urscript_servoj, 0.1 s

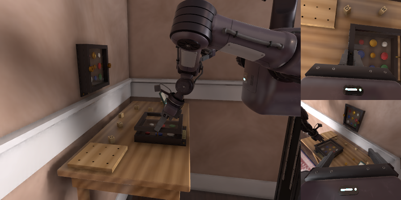R joints 120 137 -73 135 -63 40 -116, 334 -381 350, 80 48 -36, 59 -74 31, 110. L joints 108 15 -113 115 -68 -22 8, 470 14 74, 50 -4 -87, -1 -100 4, 18. Torso joints 608. Base. Camera 368 771 383, 17 -95 -25, -98 -17 0
servoj([2.0973, 2.3941, -1.2698, 2.3617, -1.0962, 0.7068, -2.0236]) # right
rq_move(0) # right
servoj([1.8812, 0.2699, -1.9697, 2.0060, -1.1936, -0.3839, 0.1342]) # left
rq_move(214) # left
set_torso([0.608])
set_base([0.000, 0.000, 0.0000])

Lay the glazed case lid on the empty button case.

servoj([1.8585, 0.2713, -1.9859, 2.0001, -1.1702, -0.4126, 0.1257]) # left
rq_move(254) # left
set_base([0.000, 0.000, -0.0002])
